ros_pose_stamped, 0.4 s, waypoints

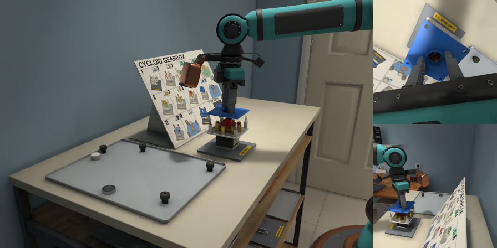R 504 306 139, 0 0 -100, -82 57 0, 39. Base. Camera -6 1088 399, 62 -72 -32, -76 -65 0
pose: {position: {x: 0.5043, y: 0.3061, z: 0.1389}, orientation: {x: -0.465, y: 0.886, z: 0.001, w: 0.001}}
gripper: {position: 0.0389}
base: {forward: 0.0000, left: 0.0000, turn_left: 0.000}

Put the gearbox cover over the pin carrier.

pose: {position: {x: 0.5031, y: 0.3046, z: 0.1273}, orientation: {x: -0.464, y: 0.886, z: 0.000, w: 0.001}}
gripper: {position: 0.0003}
